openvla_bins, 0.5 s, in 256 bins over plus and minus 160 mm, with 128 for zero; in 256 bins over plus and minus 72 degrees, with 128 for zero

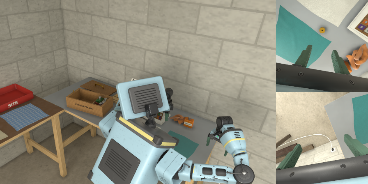R 493 357 1379, -5 88 48, -71 -37 60, 110. L 226 196 1707, 4 88 47, 26 -46 85, 51. Base. Camera 1137, 6 -88 -48

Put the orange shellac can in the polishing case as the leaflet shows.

128 128 128 128 128 128 255 195 124 156 129 104 104 119 128 128 128
